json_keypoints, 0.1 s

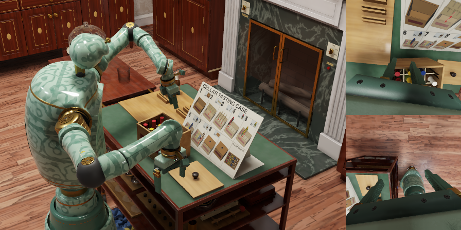R 420 -382 1039, 0 1 -100, -72 -70 0, 110. L 461 263 982, 20 9 -98, 39 -92 -1, 36. Base. Camera 371 -1654 2072, 4 86 -51, 100 -4 0
{"right": {"points": [420.2, -383.0, 1159.4, 466.4, -337.1, 1039.4, 373.1, -427.6, 1039.3]}, "left": {"points": [437.4, 252.4, 1099.5, 472.2, 237.4, 982.2, 450.5, 289.2, 982.6]}, "base": [0.0, 0.0, 0.000]}

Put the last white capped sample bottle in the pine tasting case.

{"right": {"points": [420.3, -382.9, 1159.6, 466.5, -337.1, 1039.6, 373.2, -427.6, 1039.6]}, "left": {"points": [440.7, 306.5, 1099.0, 478.0, 294.7, 982.2, 454.6, 345.7, 983.0]}, "base": [0.1, 0.0, -0.001]}
